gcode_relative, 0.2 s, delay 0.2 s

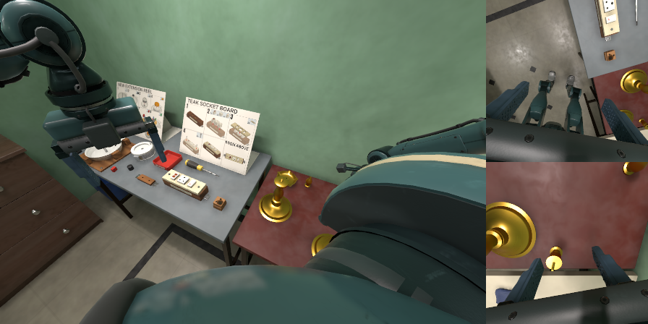R 178 -577 148, 0 0 -100, 69 -72 0, 74. L 416 14 442, 0 0 -100, 0 -100 0, 110. Base. Camera 99 -45 672, 61 -40 -68, -54 -84 0

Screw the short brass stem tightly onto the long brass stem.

T1 G91 G1 X-18.1 Y-0.6 Z-14.0 A-0.4 B0.1 C2.4 S73.6
